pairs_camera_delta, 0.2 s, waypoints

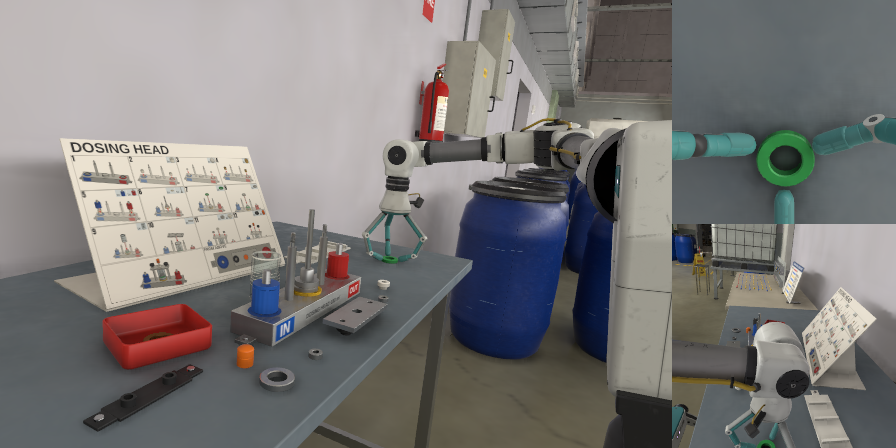R 138 111 1182, -8 98 19, 3 19 -98, 48, tips 0 -30 168, 26 15 168, -26 15 168. Base. Camera 308, 9 -98 -19

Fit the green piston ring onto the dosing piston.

position x=-1 y=+8 z=+2 rotation rx=+0.0 ry=+0.0 rz=+0.1 thumb thumb_x=+0 thumb_y=+0 thumb_z=+0 index index_x=+0 index_y=+0 index_z=+0 middle middle_x=-1 middle_y=+0 middle_z=+0 | base forward=+0 left=+0 turn_left=+0.0
